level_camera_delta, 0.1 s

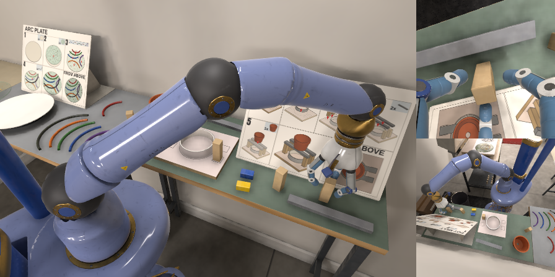R 306 541 443, 0 100 -1, -30 0 95, 51, tips 0 -34 147, 29 17 147, -29 17 147. Base. Camera 606, -2 65 76, 100 3 0

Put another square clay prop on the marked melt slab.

R500503500500500500501t500500500i499500500m500500500
